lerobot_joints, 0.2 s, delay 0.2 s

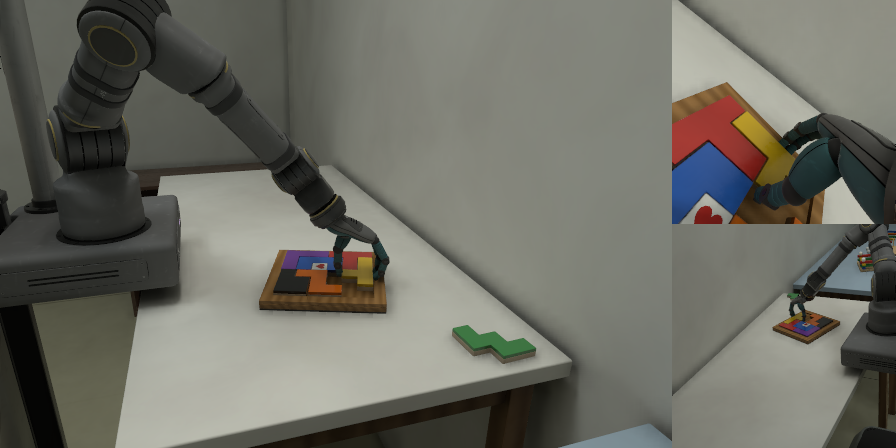R joints 70 47 55 123 59 -28 -83, 481 -128 811, 1 3 -100, 95 -33 0, 50, tips 13 6 105, 18 68 106, 4 69 105. Torso joints 526. Base. Camera 223 -851 1188, 27 90 -35, 96 -28 0
{"j1.pos": 69.5, "j2.pos": 47.0, "j3.pos": 54.5, "j4.pos": 122.7, "j5.pos": 58.8, "j6.pos": -27.8, "j7.pos": -83.0, "grip.pos": 62, "thumb_x.pos": 12.8, "thumb_y.pos": 5.7, "thumb_z.pos": 104.5, "index_x.pos": 17.9, "index_y.pos": 68.3, "index_z.pos": 105.6, "middle_x.pos": 3.8, "middle_y.pos": 68.5, "middle_z.pos": 105.4, "t1.pos": 526.2, "forward.pos": 0.0, "left.pos": 0.0, "turn_left.pos": 0.0}

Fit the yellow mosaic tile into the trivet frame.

{"j1.pos": 69.3, "j2.pos": 47.1, "j3.pos": 54.5, "j4.pos": 122.6, "j5.pos": 59.0, "j6.pos": -27.8, "j7.pos": -83.1, "grip.pos": 66, "thumb_x.pos": 12.8, "thumb_y.pos": 4.5, "thumb_z.pos": 104.5, "index_x.pos": 17.5, "index_y.pos": 70.4, "index_z.pos": 105.6, "middle_x.pos": 3.7, "middle_y.pos": 70.5, "middle_z.pos": 105.4, "t1.pos": 526.1, "forward.pos": -0.2, "left.pos": 0.0, "turn_left.pos": 0.0}
